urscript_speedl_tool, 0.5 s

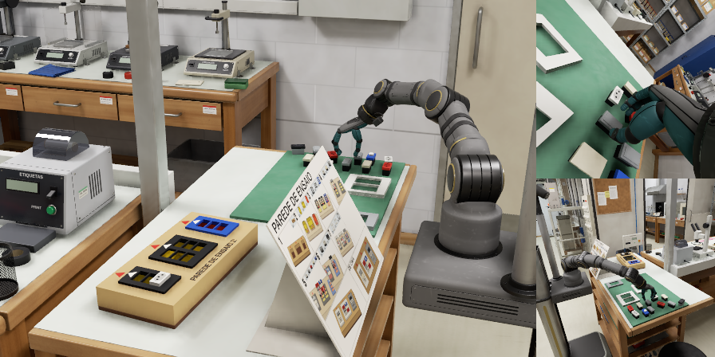R 233 728 1994, 0 100 0, -95 0 31, 36, tips 12 15 104, 17 64 105, 3 64 106. Base. Camera 793, 0 38 93, 100 0 0

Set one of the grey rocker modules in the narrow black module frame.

speedl(in_tool([0.003, 0.001, 0.010, 0.00, -0.01, -0.01]), a=5)
rq_move(140)
set_thumb([0.000, 0.000, 0.000])
set_index([0.000, 0.000, 0.000])
set_middle([0.000, 0.000, 0.000])
set_base([0.000, 0.000, 0.000])
